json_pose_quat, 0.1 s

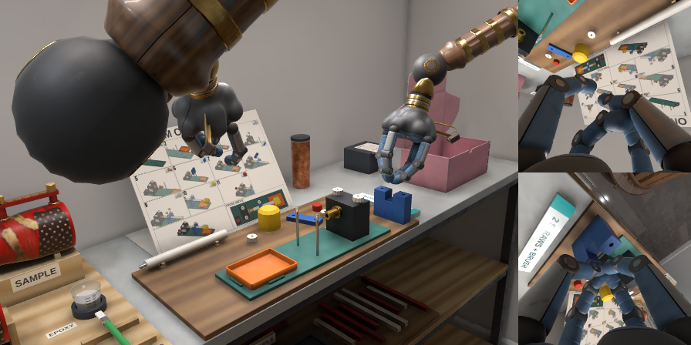R 498 -239 119, 0 48 -88, 2 88 48, 0, tips 0 -9 173, 10 -1 174, 1 8 173, -9 0 174. L 632 179 256, 43 -40 -81, -7 88 -47, 0, tips 0 -2 173, 30 0 179, 0 25 113, -29 0 179. Base. Camera -145 686 515, 74 -59 -32, -63 -77 -5
{"right": {"position": [0.498, -0.239, 0.119], "rotation": [0.001, -0.010, -0.969, -0.247], "gripper": 0.000, "thumb": [0.000, -0.009, 0.173], "index": [0.010, -0.001, 0.174], "middle": [0.001, 0.008, 0.173], "ring": [-0.009, 0.000, 0.174]}, "left": {"position": [0.632, 0.179, 0.256], "rotation": [0.204, -0.087, 0.948, -0.228], "gripper": 0.000, "thumb": [0.000, -0.002, 0.173], "index": [0.030, 0.000, 0.179], "middle": [0.000, 0.025, 0.113], "ring": [-0.029, 0.000, 0.179]}, "base": [0.000, 0.000, 0.000]}

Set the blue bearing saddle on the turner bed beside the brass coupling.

{"right": {"position": [0.497, -0.242, 0.117], "rotation": [0.000, 0.004, -0.971, -0.241], "thumb": [0.000, 0.008, 0.160], "index": [-0.016, -0.002, 0.153], "middle": [0.001, -0.018, 0.152], "ring": [0.018, -0.001, 0.152]}, "left": {"position": [0.664, 0.221, 0.279], "rotation": [0.255, -0.113, 0.948, -0.150], "thumb": [0.000, -0.004, 0.172], "middle": [0.000, 0.026, 0.113]}}
